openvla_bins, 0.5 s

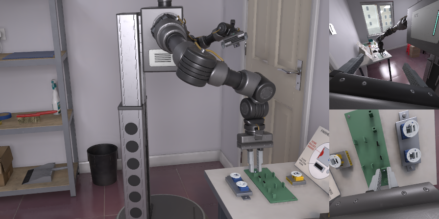R 310 201 1235, 5 99 12, -99 6 -14, 17. L 360 -349 1866, -18 35 -92, -90 31 30, 110. Base. Camera 588, -3 -96 -29

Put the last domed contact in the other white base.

128 128 128 128 128 128 1 128 128 128 128 128 128 255 128 128 128
